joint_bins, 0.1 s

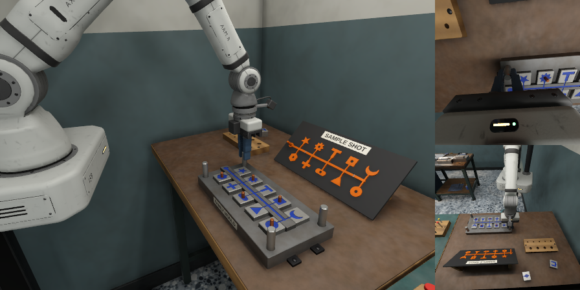R joints -10 44 108 0 29 -4, 568 91 68, 0 0 -100, 24 -97 0, 15. Torso joints 584. Base. Camera 352 -566 400, 18 90 -40, 98 -22 -4

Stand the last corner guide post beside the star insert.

128 129 127 128 128 128 0 128 128 128 128
